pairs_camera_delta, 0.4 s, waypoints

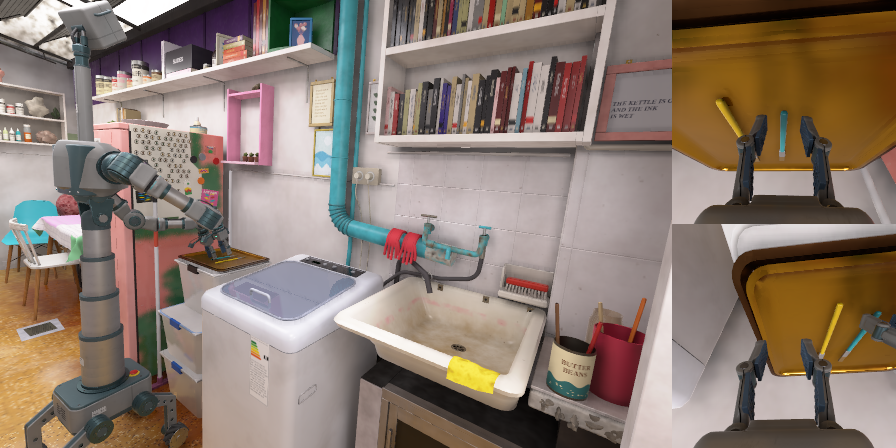R -610 151 1808, 16 89 43, -78 -15 60, 43. L -736 190 1939, 18 90 41, -75 -15 65, 43. Base. Camera 539, 6 -99 -16

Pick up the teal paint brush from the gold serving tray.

R: position x=+0 y=+0 z=+0 | L: position x=-1 y=+11 z=+1
